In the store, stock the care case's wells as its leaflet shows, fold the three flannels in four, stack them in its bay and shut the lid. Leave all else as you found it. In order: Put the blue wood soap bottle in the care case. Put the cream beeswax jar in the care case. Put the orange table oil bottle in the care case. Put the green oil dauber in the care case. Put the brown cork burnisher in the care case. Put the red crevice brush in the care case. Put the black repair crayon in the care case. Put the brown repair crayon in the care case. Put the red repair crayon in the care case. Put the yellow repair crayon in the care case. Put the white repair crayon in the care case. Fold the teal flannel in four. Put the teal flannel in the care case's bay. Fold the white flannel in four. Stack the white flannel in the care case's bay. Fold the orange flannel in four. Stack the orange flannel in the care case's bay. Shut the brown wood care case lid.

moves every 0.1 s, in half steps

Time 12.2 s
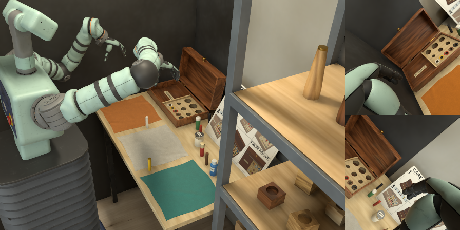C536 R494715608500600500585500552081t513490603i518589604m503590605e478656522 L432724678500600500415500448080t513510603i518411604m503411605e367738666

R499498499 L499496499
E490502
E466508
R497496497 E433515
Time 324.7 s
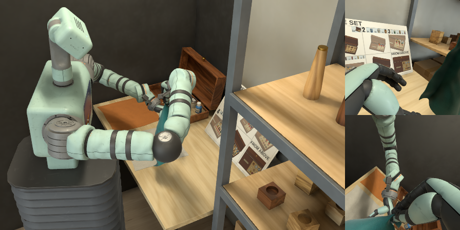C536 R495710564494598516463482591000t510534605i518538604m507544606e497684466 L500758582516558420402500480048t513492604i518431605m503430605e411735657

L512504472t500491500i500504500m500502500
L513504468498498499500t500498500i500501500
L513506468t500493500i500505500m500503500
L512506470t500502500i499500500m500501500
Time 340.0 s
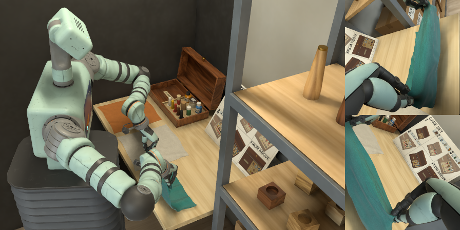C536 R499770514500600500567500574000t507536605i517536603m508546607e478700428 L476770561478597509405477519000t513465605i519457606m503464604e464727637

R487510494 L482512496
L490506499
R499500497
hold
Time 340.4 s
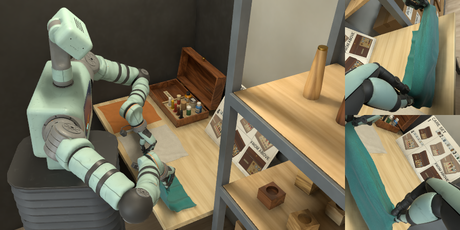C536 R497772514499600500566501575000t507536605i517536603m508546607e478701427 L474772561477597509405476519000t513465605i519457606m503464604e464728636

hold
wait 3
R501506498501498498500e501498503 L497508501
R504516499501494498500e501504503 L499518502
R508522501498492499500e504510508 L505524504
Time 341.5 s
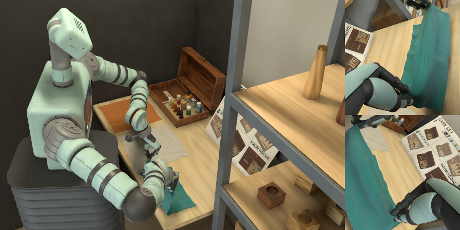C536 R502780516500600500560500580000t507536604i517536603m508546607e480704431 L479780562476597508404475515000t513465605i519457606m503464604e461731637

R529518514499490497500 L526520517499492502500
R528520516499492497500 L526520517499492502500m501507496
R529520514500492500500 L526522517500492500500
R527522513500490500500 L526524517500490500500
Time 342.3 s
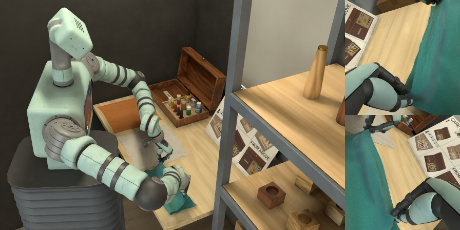C536 R514791522500600500549500587000t507536604i517536603m508546607e487706443 L491791568472596505404472502000t513465605i519457606m504463604e458733638

R520528511500490500500 L519528513498490499500
R518526510501492498500 L517526512500490500500
R515522507501494498500 L511524510500490500500
R511516504501494498500 L506520506500492500500
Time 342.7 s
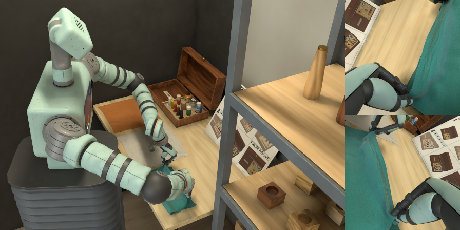C536 R518797524500600500544500590000t507536604i517536603m508546607e490707449 L495797570472596502404472495000t513465605i519457606m504464604e457735637

R508512503 L504514506500494500500
L501508504
L499502502
hold
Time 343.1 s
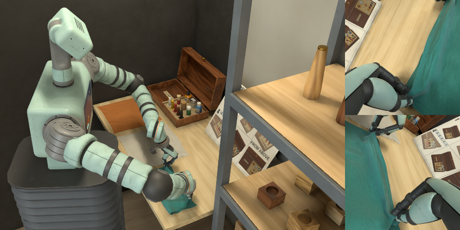C536 R519799525501600500543500590000t507536604i517536603m508546607e490707451 L496800571472596502404472492000t513465605i519457606m504464604e457736636

hold
R498498499500498500500t509528486 Lt503473486i496521489
Rt508518492i499495497m496492495 Lt502482492i497513494m500500498
Rt506499499i500511502m495504498 Lt500500498i499497499m499487501
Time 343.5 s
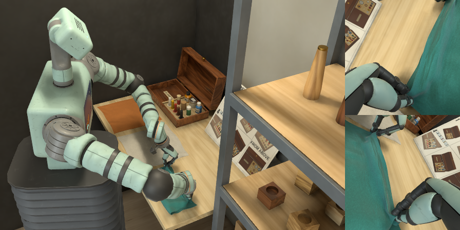C536 R519799525500600500542500591000t506536604i516536603m506547607e491707452 L496800571472596502404472492000t513465604i519456606m504463604e457736636

Rt506485500i501521502m497511498 Lt500513500i499486500m499481502
Rt508482501i502521502m498512499 Lt499517501i499483500m500483501
Rt508481500i502522500m499510499 Lt498517501i499486499m500485500
Rt502492500i501509500m499504500 Lt499508500i499495499m500493500
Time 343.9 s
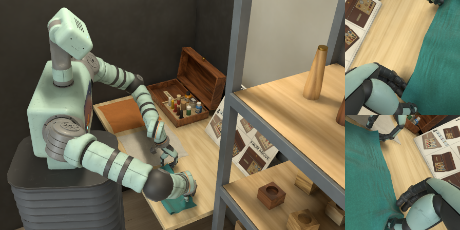C536 R519799524500600500542500591027t514519604i518559605m503559605e491707452 L496800571472596502404472492025t513480605i518440606m504443605e457736636

Rt500498500i500502500m500501500 Lt500502500
Li500502500
hold
hold
Rt500501500
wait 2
R498494499 L498494499
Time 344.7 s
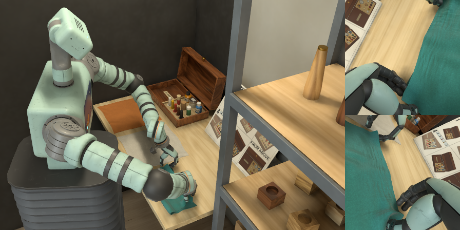C536 R519799524500600500542500591027t513520604i518559605m503559605e491707452 L496800571472596502404472492026t513480605i518442605m503441606e457736636

R498482499 L498476499
R496466501 L498458499
R489454501500496500500 L502452494499510496500
R480452497500488500500 L506456487496520492500
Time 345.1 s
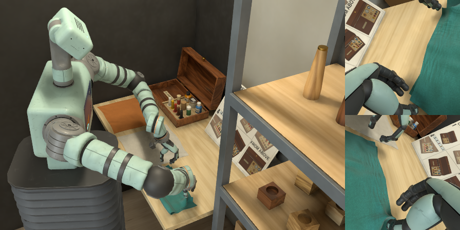C536 R518792525501600500540499592026t513520604i518559605m503559605e491702450 L496792570474597502403474498026t513480605i518442605m503441606e458733638

R470466496499482502500 L510470482495526490500
R464482494499478502500 L511482480495528490500
R460490495500476500500 L511490480497530490500
R459492497500476500500 L511492480497530490500
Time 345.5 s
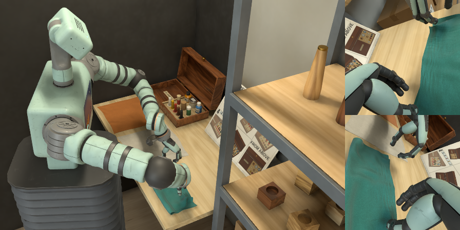C536 R510788523500600500524500597026t513520604i518559605m503559605e493693450 L499788566482598504404481519026t513480605i518442605m503441606e459731639

R460494499499476502500 L512494479495530490500
R461496502499474502500 L510496478495530490500e508488501
R465498505500474500500 L510498478494530492500
R468500508500476500500 L510498478496530492500
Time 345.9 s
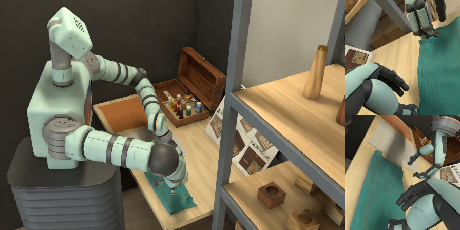C536 R503788524500600500505500600026t513520604i518559605m503559605e495687456 L502788561490599504410489542026t513480605i518442605m503441606e461729638

R470502509497476501500 L508500475496530494500
R471502509497476501500 L509502473496530494500
R475502512500476500500 L507502473496530494500
R476504515500476500500 L507502473495530496500
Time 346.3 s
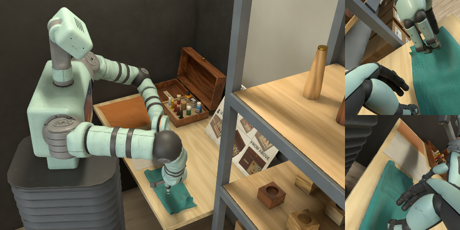C536 R497789527500600500486500599026t513520604i518559605m503559605e497683466 L505789555494600503422494562026t513480605i518442605m503441606e463728637

R477504518500476500500 L507504473495532496500
R477504518500476500500 L507504473498532495500
R477504518500476500500 L507504473498530495500
R477506518500476500500 L506504470497530497500
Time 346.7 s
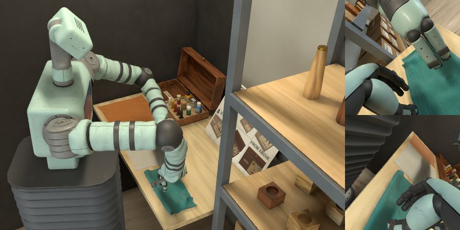C536 R493791531500600500468500595026t513520604i518559605m503559605e498682477 L507791549498600502439498579026t513480605i518442605m503441606e468725633

R482504517500478500500 L505504474497528497500
R485504514500482500500 L505502479497524497500
R485502512500486500500 L504500482496518499500
R489500507500490500500 L502500488498512499500
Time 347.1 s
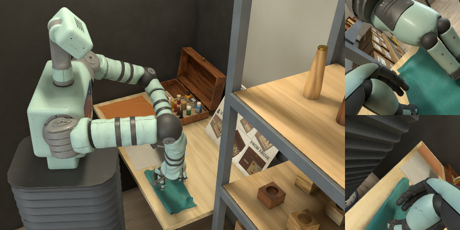C536 R490792534500600500456500590026t513520604i518559605m503559605e497682485 L508792545500600499453500588026t513480605i518442605m503441606e472723629

R493500502500494500500 L500498494501506498500
R496498501
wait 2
L498498499
hold
R498500499 L498500499
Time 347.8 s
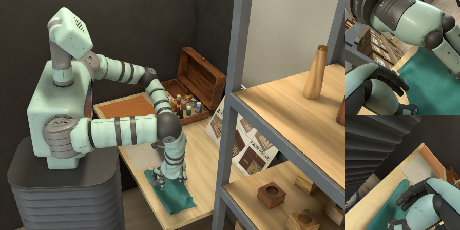C536 R489792534500600500454500589026t513520604i518559605m503559605e497682487 L508792544500600500454500589026t513480605i518442605m503441606e472722629

R498506499 L499506497500502500500
R498514499 L497514497
R498520499 L498520499
R498522499 L498522499
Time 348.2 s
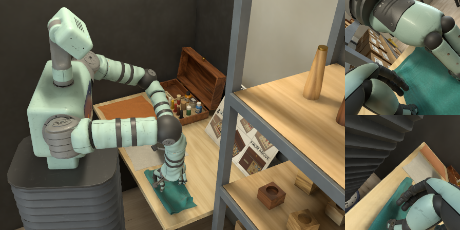C536 R489796534500600500454500589026t513520604i518559605m503559605e497685487 L508796544500600500455500589026t513480605i518442605m503441606e472724627

R498522499 L499524497499500502500
R498518499 L497520497
R500512500503502499500 L498512499
R498506499 L498506499
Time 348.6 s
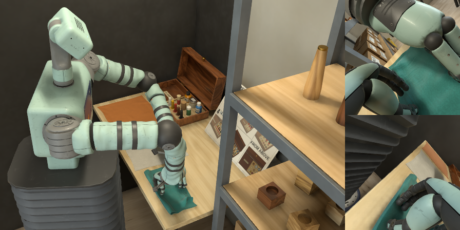C536 R489800534500600500455500589026t513520604i518559605m503559605e497690487 L508800544499600499455500589026t513480605i518442605m503441606e472726626

hold
L498498499
R498498499
hold
L498498499
R496500499 L498500499
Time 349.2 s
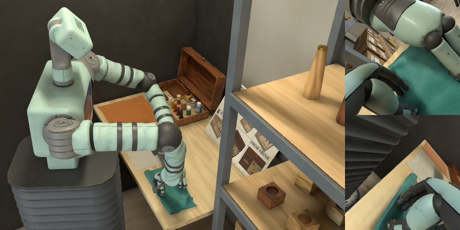C536 R489801534500600501455499589026t513520604i518559605m503559605e497690486 L508801544499600499455500589026t513480605i518442605m503441606e471727626

L496502499
R498498499
R498498499 L498500499
R498500499
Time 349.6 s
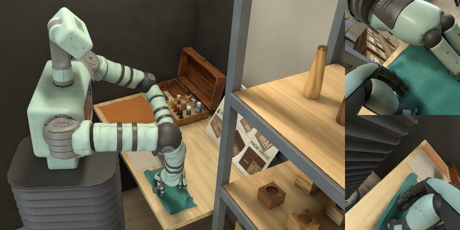C536 R489801534500600501455499589026t513520604i518559605m503559605e497691486 L508802544499600499455500589026t513480605i518442605m503441605e471727625

hold
hold
Rt500503500i500499500m500498500 Lt500497500i500502500m500503500
R498500499t500505500i500496500m500496500 L498500499t500494500i500505500m500505500
Rm500496500 L498502499m500505500
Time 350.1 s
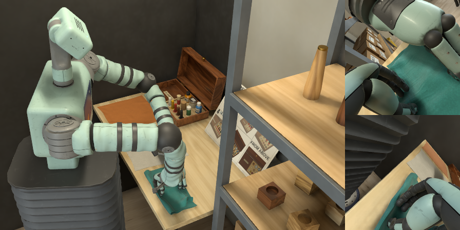C536 R489802534500600501455499589021t513523604i518556605m503557605e497691486 L508802544499600499455500589020t513477605i518444605m503444605e471727625

R498500499t499504500m500496500 Lt500495500i500505500m500505500
R498500499t499504500i500497500m500496500 Lt500494500i500505500m500505500
R499500497t500504500i500497500m500496500 L498502499t500494500i500505500m500505500
R499500497t500504500i500497500m500495500 Lt500493499i500505500m500506500
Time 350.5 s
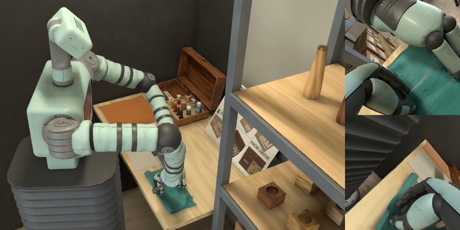C536 R489802534500600501455500589013t513527605i518553605m503552605e497692486 L508802544499600499455500589012t513475605i518449606m503449606e471727625

R500500500t500504500i500497500m500495500 Lt500497499i500506500m500506500
Rt500505500i500496500m500495500 Li500507500m500506500
R498502499t500505500m500495500 Li500507500m500506500
Rt500505500i500496500m500495500 Li500507499m500506500
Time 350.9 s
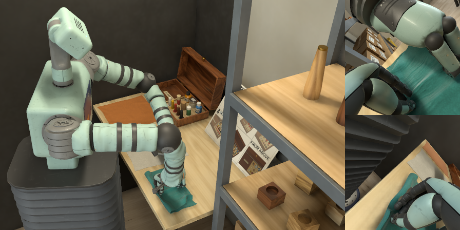C536 R489802534500600500455500589005t512530605i518549605m503547605e497692486 L508802543499600499455500589004t513473605i518455606m503456606e471727625

Rt500501500i500496501m500495500 Li500508498m500506500
Ri500496500m500495500 Lt500498500i500504499m500502500
Ri500494500m500495500 Lt501488497i499508497m500503498
R498500499i500493499m500494500 L497504501t502478492i498513494m501506496
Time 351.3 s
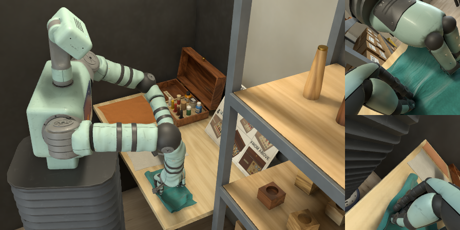C536 R489802534500600500455500589002t512529605i518546606m503541606e497692486 L508802543499600499455500589000t513471605i518460605m503459605e471727625

Lt503472487i497518490m501509494
R499502497t500503499i500494498m500499499 Lm501508495
Rt501514496i499492497m501496498 L500502500
Rt503524491i498487494m501493496 Lt503473488m501508496
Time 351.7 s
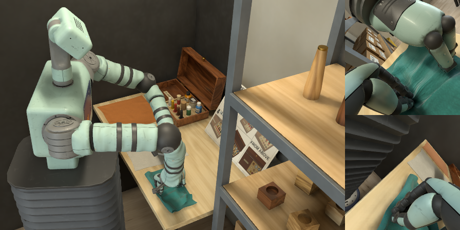C536 R489802534500600500455500589000t512533604i518539604m504538605e497692486 L508802544499600499455500589000t512469604i518461604m502460604e471727625

R498502499t504528487i498485492m501491495 Lm502508496
hold
Rt504523488i497484492m500492495
R500502500
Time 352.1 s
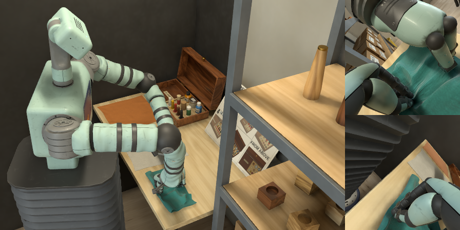C536 R489802534500600501455500589000t511538603i518538604m504537604e497692486 L508802544499600499455501589000t511468604i518461604m503460605e471727625

hold
L498504499
hold
hold
L499502502
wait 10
L499504502
hold
hold
hold
hold
hold
hold
hold
hold
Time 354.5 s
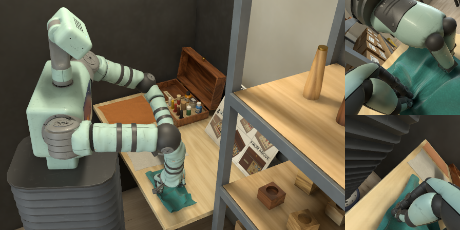C536 R489802534500600501455500589000t511539603i518537604m504537604e497692486 L508802543499600499455501589000t511468604i518462604m503459605e471727625

R499492497 L499492502
R499478497 L497480501503502499500
R498464499497500501500 L498464499
R498456499 L498454499
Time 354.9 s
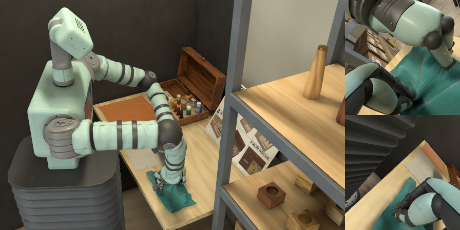C536 R490797534500600499455500589000t511539603i518537604m504537604e497688486 L509797544500600500456500590000t511468604i518462604m503459605e472725626

R499452497 L497452497
R500450494 L498450493
R504450489t502504499i500499500m500502500 L504450489
R508452484 L506452483
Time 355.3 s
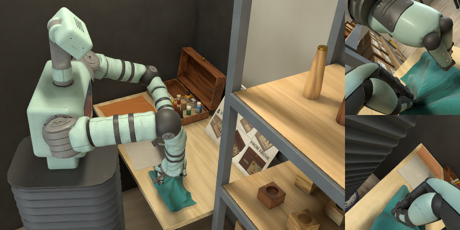C536 R490787532500600499455500589000t512539603i518539604m504538604e497677485 L509787542500600500456500590000t511468604i518462604m503459605e474720628

R506454481m500502500 L507454479
R507454479t501501499i500499499m499503500 L507454479
R509454480t500497500i500501500m499503501 L507454479
R509454480t500496500i500501500m499503501e491462482 L507454479
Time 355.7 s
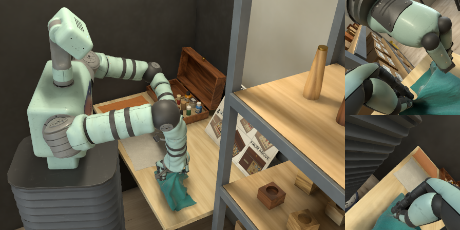C536 R493777528500600500455500589000t512538603i519540605m503539604e495667482 L511777537500600500456500590000t511468604i518462604m503459605e478714626

R507454479t500498500e491464476 L510454478
R510456478e491468478 L510456478
R509460480t500499499i501501500e491472478 L507460479
R506468483m499503501e492478480 L506466483
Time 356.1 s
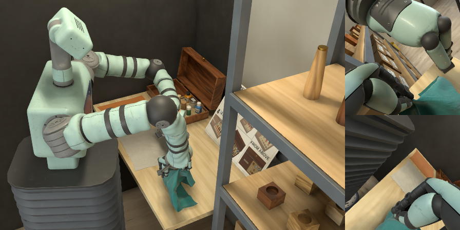C536 R495768523500600500455500589000t511538602i519540605m503539604e493660476 L513768533500600500456500590000t511468604i518462604m503459605e481709622

R505472487t499499500e493480485 L505470485
R503480491t499499500i501502501m499503502e495488490 L501480490
R501488496t499499500e498494495 L501488496
hold
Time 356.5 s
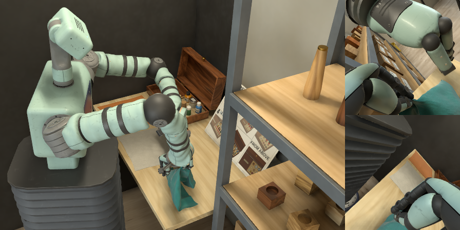C536 R496765522500600500455500589000t510536602i520541605m502542606e492656474 L515765531500600500456500590000t511468604i518462604m503459605e483706621

hold
hold
Rt501509497i499494498m500497498
Rt502518492i497487494m501493496
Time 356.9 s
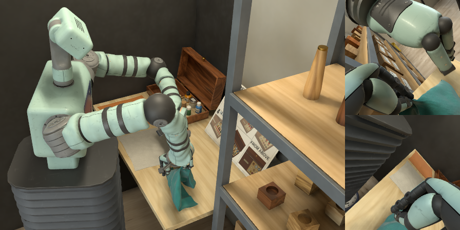C536 R496765522500600499455500589000t511538601i520540605m502542605e492656474 L515765531500600500456500590000t511468604i518462604m503459605e483706621

Rt502521489i497485492m501492495
Rt501512494i499492496m501495497 L497498501
Rt502504498i504499500m501497498
Rt500496501i504505502m501499500
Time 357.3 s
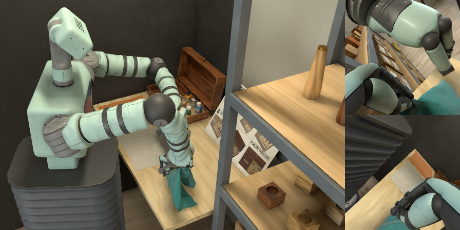C536 R496765522500600499455500589000t510541600i520537604m501542605e492656474 L514765531500600500456500590000t511468604i518462604m503459605e483706621

Rm501499500
Rt499496501
hold
R498498493500502500500t500496501i501504502m501501500 L493498502500496500500
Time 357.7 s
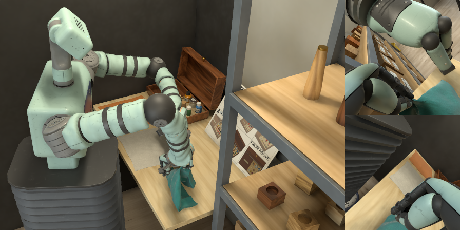C536 R496765522500600499455500589000t510538601i519539604m502542606e492656474 L514765531500600500455500589000t511468604i518462604m503459605e483706621

R502498482500508500500t499489502i502511503m500507500 L485498506500492500500
R503498472501514498500t499481502i501520503m500514501e498506457 L478498509501490498500
R507498462501518498500t500481502i500521502m500515500e495506446 L473500512501486498500
R509496456500522500500t501488501i499515500m501513500e493506447 L469502511500482500500
